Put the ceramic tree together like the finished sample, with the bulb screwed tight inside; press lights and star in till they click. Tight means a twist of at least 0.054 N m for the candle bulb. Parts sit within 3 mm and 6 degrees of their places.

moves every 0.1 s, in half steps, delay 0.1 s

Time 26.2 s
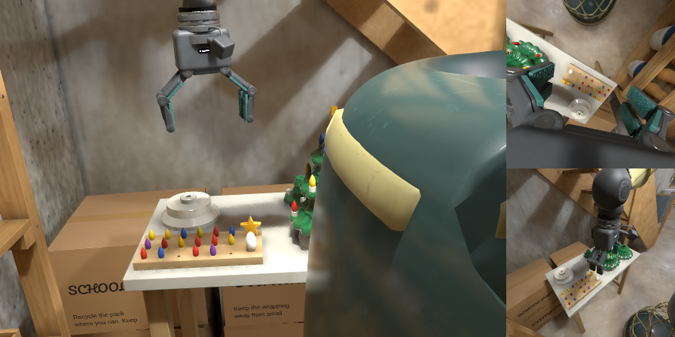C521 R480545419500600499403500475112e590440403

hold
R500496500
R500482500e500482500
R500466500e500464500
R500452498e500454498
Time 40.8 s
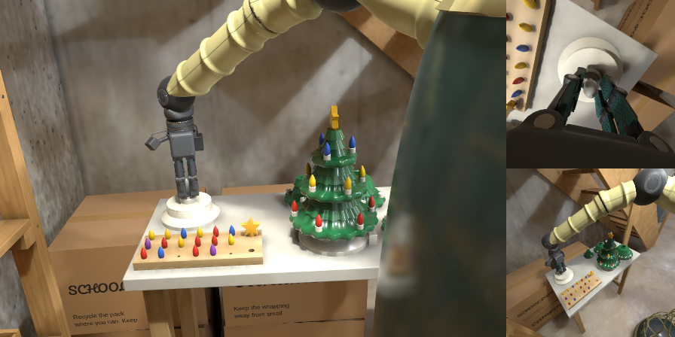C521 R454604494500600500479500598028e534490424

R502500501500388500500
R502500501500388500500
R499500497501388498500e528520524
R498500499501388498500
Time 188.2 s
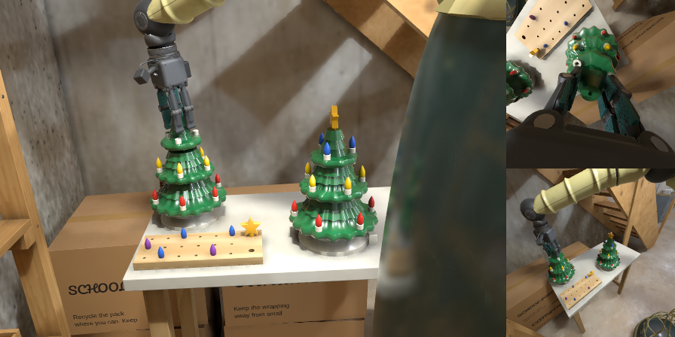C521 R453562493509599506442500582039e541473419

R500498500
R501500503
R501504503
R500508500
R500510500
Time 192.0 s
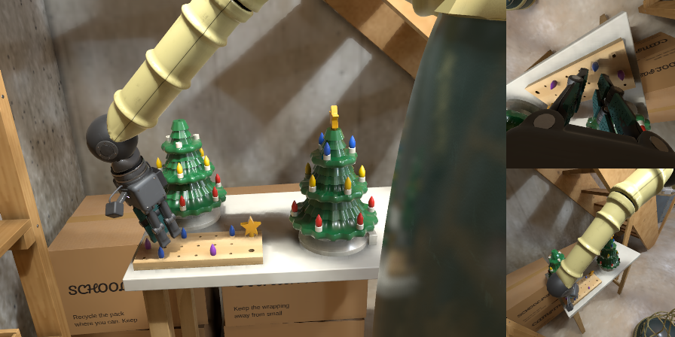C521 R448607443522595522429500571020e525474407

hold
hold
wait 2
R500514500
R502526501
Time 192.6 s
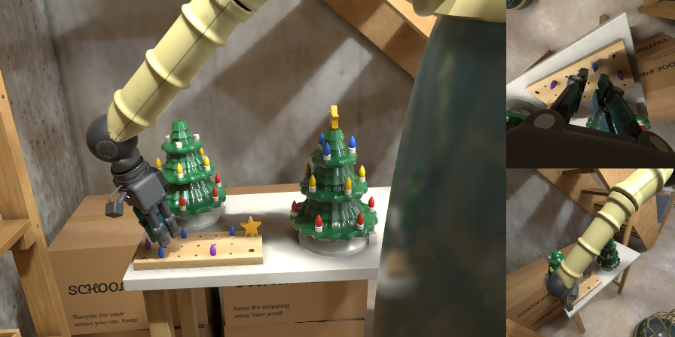C521 R448607443522595522429500571020e525474407

R502532501
R500530500
R500522500
R500512500500498500480
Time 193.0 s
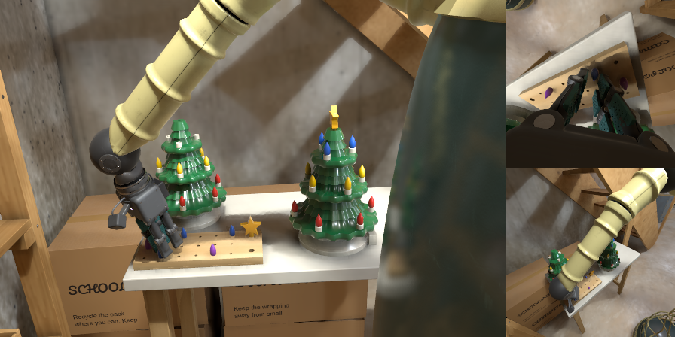C521 R449614443522595522429500571020e523478408

hold
hold
hold
hold
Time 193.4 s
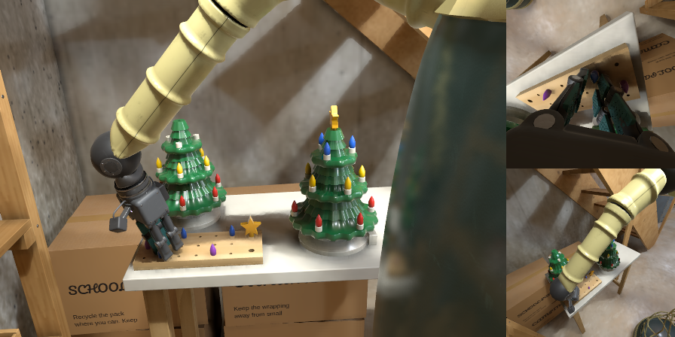C521 R449615443522595522429500570020e523479408

hold
hold
hold
R500498500
R500484500
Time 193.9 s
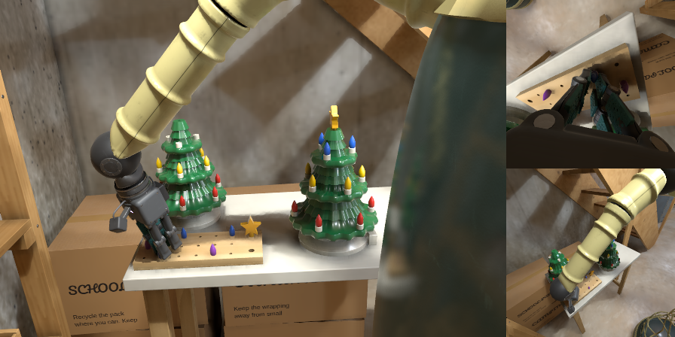C521 R449615443522595522429500570012e523479408

R502464501e516480503
R508432509e530462504
R516406522e544446502
R526388538e556440503
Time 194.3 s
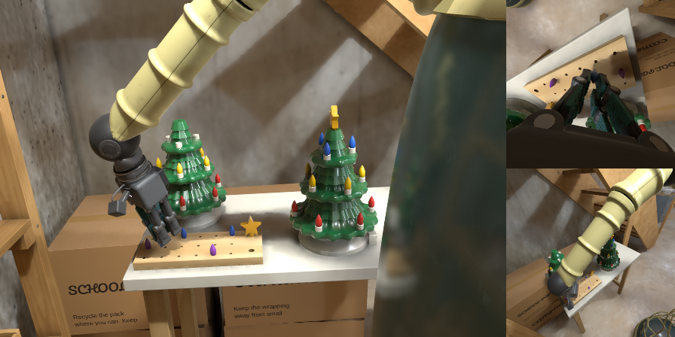C521 R450604444522595523429500570012e526474408

R533382549e563440506
R537378554e565442507
R536380556500502500500e564448504
R535382560e559456505
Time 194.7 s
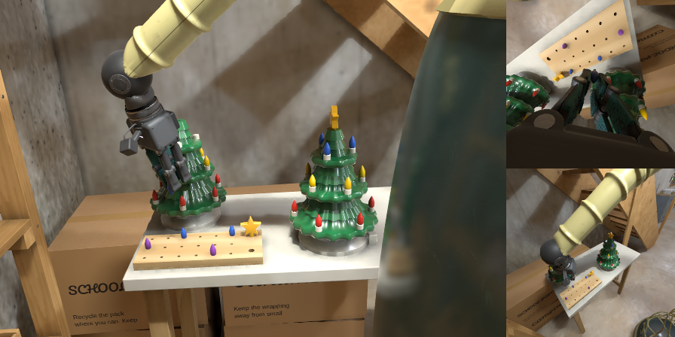C521 R457578455521595522429500570012e540460409

R533386567e553468507
R530394581e542482512
R524408594e528502518
R513440614e507530530
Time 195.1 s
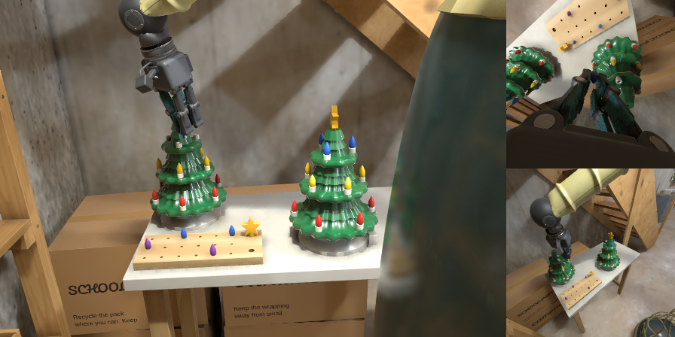C521 R463557468521595522429500570012e552453410

R501474625e486556537
R496510614e472568539
R494538590e470568534
R496556551e477552524
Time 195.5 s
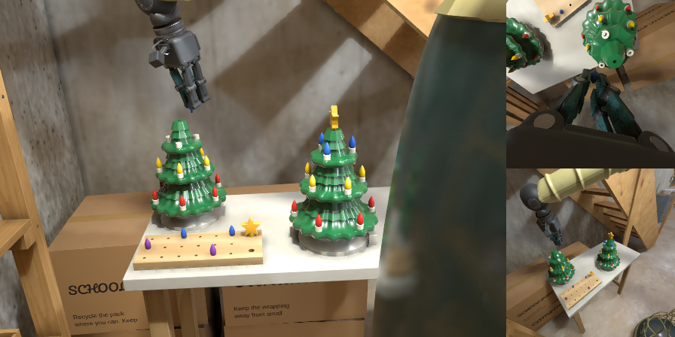C521 R464550496522595521429501571012e551463418

R498560520e487534515
R499546504e493520508
R498524499
R499508497500500500500
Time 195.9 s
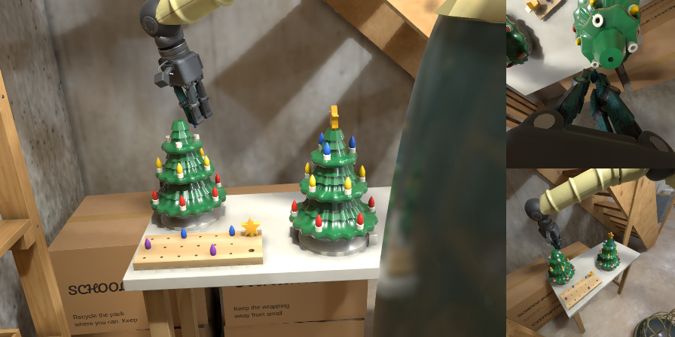C521 R464560500522595522429500571012e548472422

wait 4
R500500500
hold
hold
R500502500
R501506498
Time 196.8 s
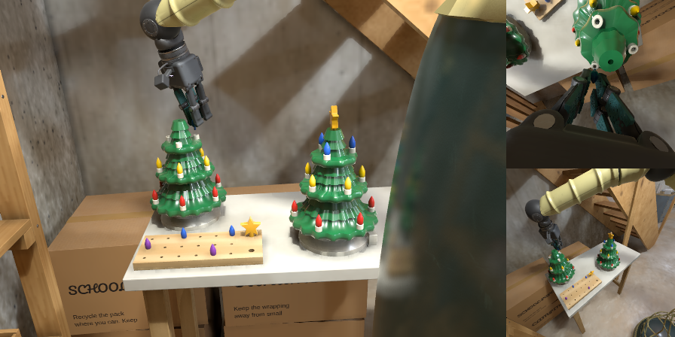C521 R464561500522595522429500571012e547472422

R501510498
R500512500
R500512500
R500512500
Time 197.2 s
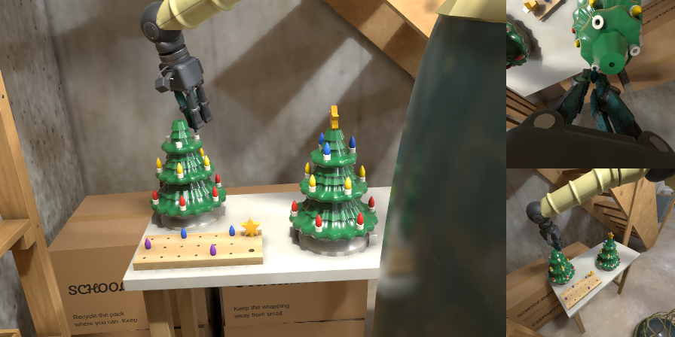C521 R464563500522595522429500571012e547473422

R498510499
R499512497
R499514497
R498516499
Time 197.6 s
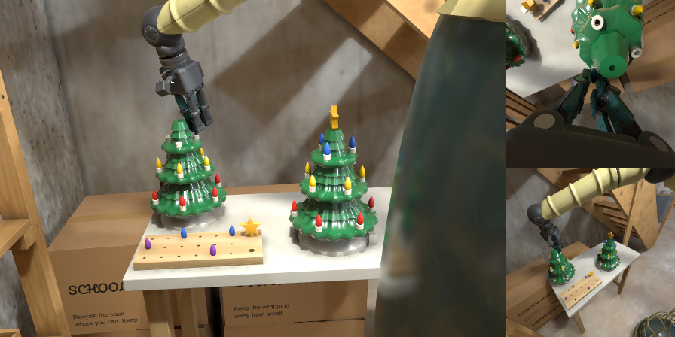C521 R464565500522595522429500571012e547473423

R500514500
hold
hold
hold
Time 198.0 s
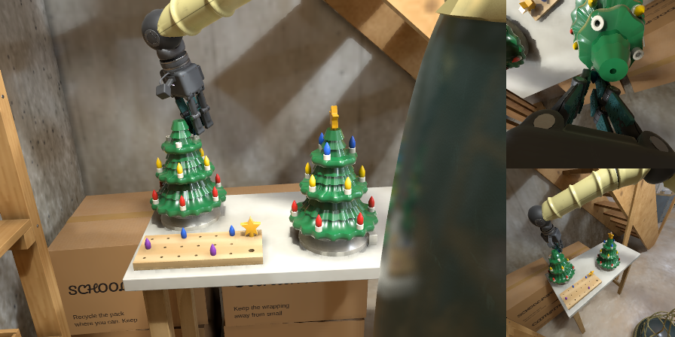C521 R464566500522595522429500571012e547474423

R499502497
R498500499500500500510
R498500499500500500508
hold
hold
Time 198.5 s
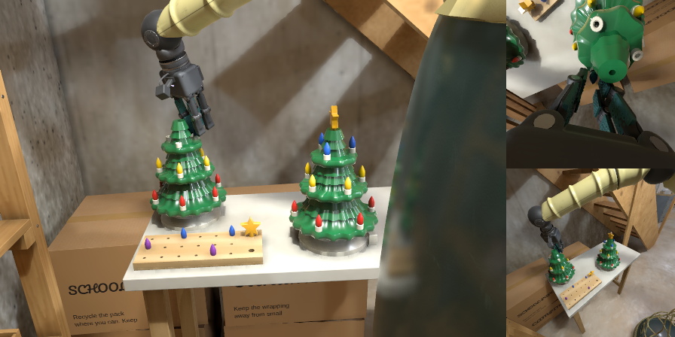C521 R464567500522595522429500571020e546474423

R503496499
R503484499
R501468498
R501444496500494500500e513476494
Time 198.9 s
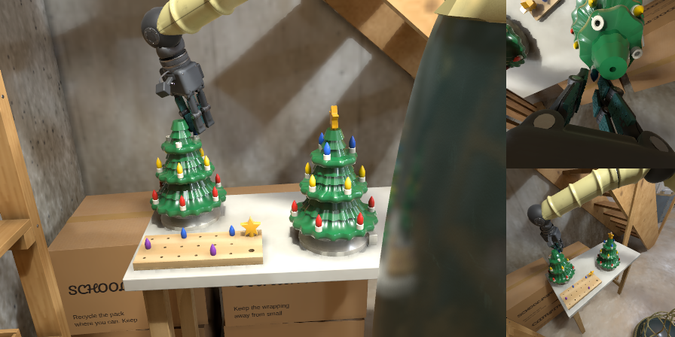C521 R464565500522595522429500571020e547473422

R504428489500486500500e524462491
R511438472500464500500e550442489
R519464456500440500500e572434492
R523486442498420499500e595438499
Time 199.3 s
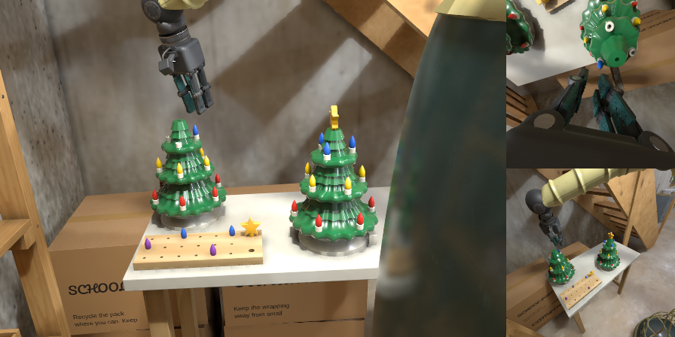C521 R466552496517595526417500555020e553465420

R528508433499408497500e606454509
R529542432498404499500e608480523
R527572431498406499500e600508535
R525600437498414499500e584532544
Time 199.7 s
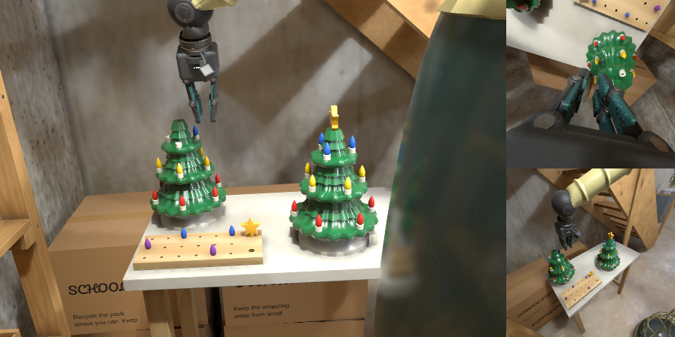C521 R472557482497595531401500489020e574455422

R523614442498422499500e566548549
R519622447498430499500e549560550
R518624451497436501500e537568548
R518622458497440501500e529572545
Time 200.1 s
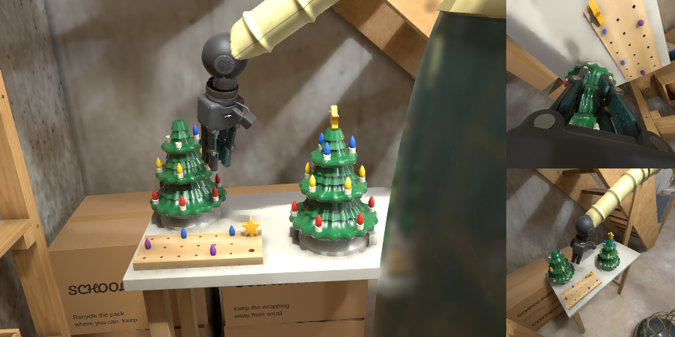C521 R476581469481595525422501437020e588463431

R517612461498448499500e522570541
R511588472500464500500e511558531
R506566481500478500500
R503538490500488500500
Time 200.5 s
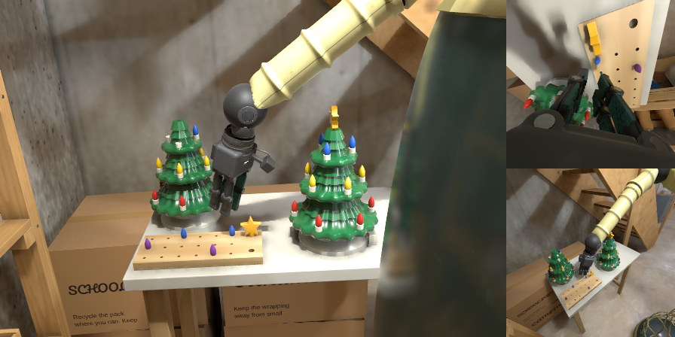C521 R479603462474595517448500415020e593477439

R501518496
R502506501
hold
R500502500
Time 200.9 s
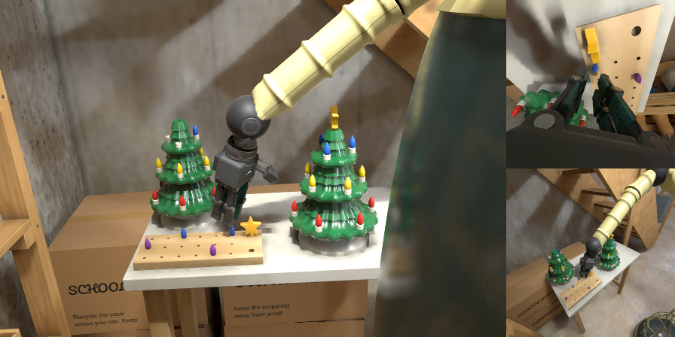C521 R480606461473595516451500413020e592480440

hold
hold
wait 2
R496512501
R493524502
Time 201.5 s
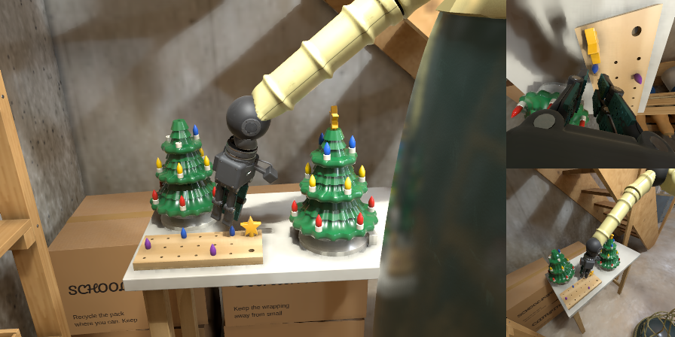C521 R480607461473595516450500413020e592480440

R496532501
R498530499e491520508
R501520498e498516506
R500510500500500500480e499506502
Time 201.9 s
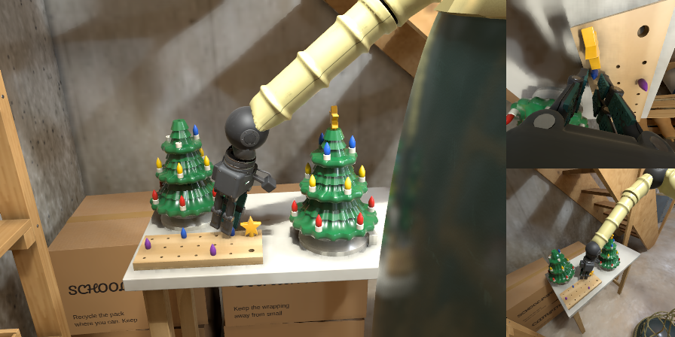C521 R479613462473595515450500413020e589484442

hold
hold
hold
R500498500
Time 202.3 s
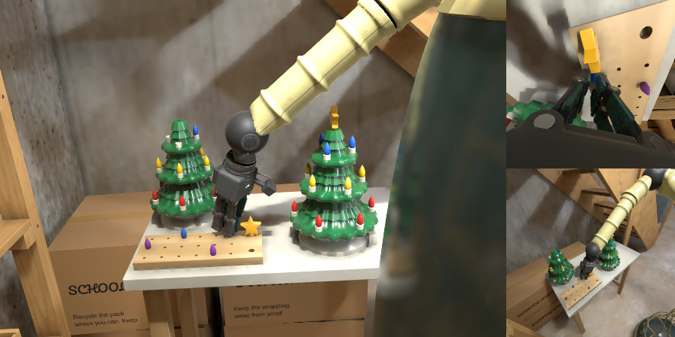C521 R479614462473595515451500413012e589485442

R500486500
R500466500500498500500
R495436503500486500500
R487410506500472500500e551498504
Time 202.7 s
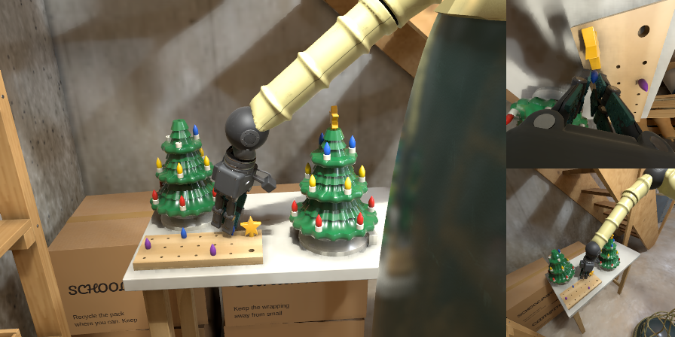C521 R479611462473595515451500413012e590483441

R482398511498456499500e565524515
R480396517498444499500e556532516
R475394519500436500500e535532514
R470390520500430500500e517530512
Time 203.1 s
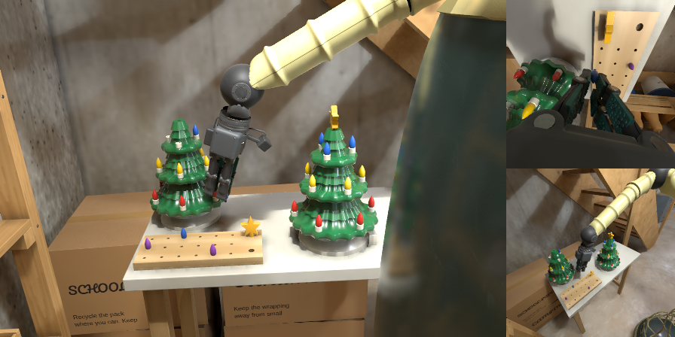C521 R475590464470595506480500402012e601485443

R470394520500426500500e499528510
R470402522500422500500e476526509
R470412522498420499500e456526507
R465426522499416497500e431528505
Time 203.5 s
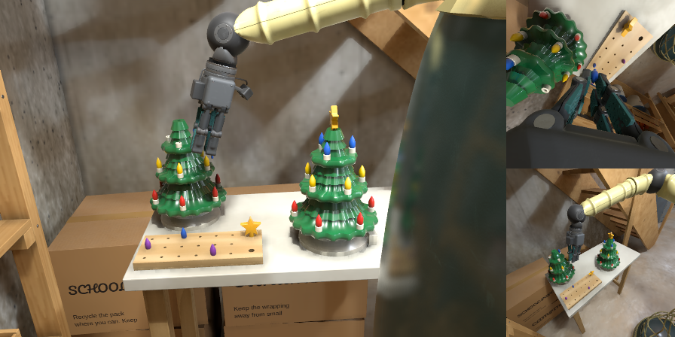C521 R470569468470595492527500404012e601491445

R463444524501410498500e416528500
R462466526500408500500e403530496
R464486526500408500500e394534491
R465504524501406498500e384536483
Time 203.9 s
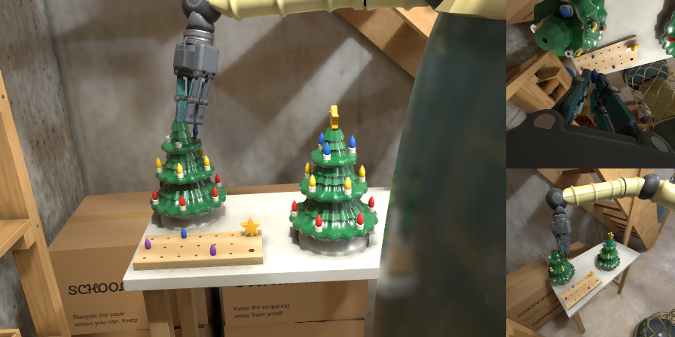C521 R463553474483595473584500446012e585496445

R465514524503408499500e382532476
R470526520503424499500e401530476
R480536515503448499500e430528483
R491534510503470499500
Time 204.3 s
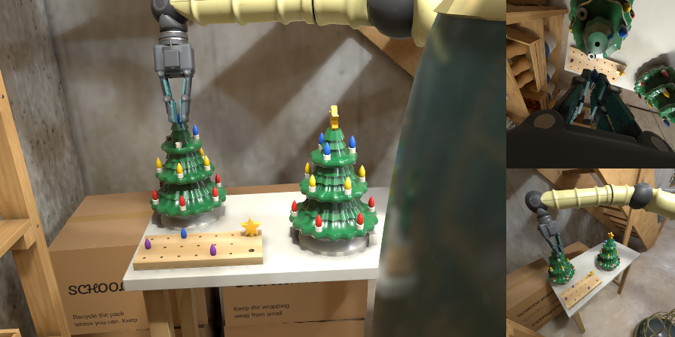C521 R456556479502595468600501509012e562504441

R497522503
R499512497
hold
hold
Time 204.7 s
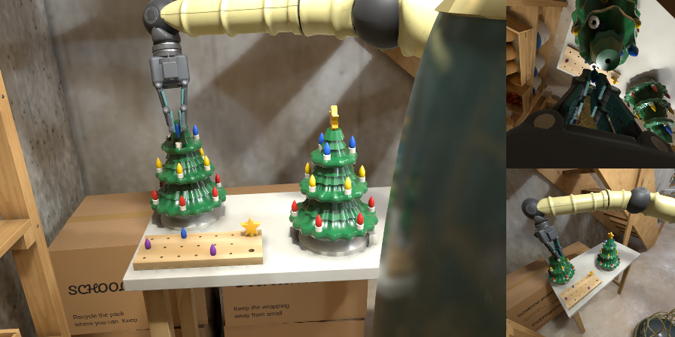C521 R455561481507595470598500522012e557507440

hold
R500500500
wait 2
R498502499
R499504497
R499508496
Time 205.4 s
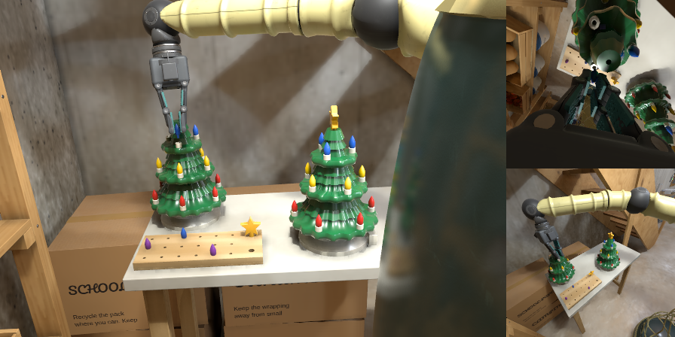C521 R454561481507595470598500522012e557507440

R499510496
R501512498
R500510500
R500510500
